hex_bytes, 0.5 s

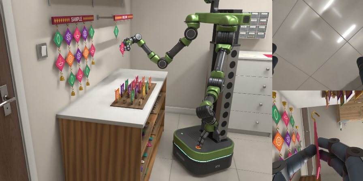R -105 328 2123, -22 31 -93, 97 0 -23, 0, tips 0 -9 144, 12 7 146, -12 5 146. L 472 789 1308, 0 100 0, 93 0 38, 126, tips 0 75 145, 12 -74 147, -12 -74 147. Base. Camera 1423, 0 32 95, 100 -1 0

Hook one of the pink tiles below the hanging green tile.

7EF7157E87F17B07F8FFB8008008008008008008008008008047FF7FD800800800000800800800800800800800800800800800800
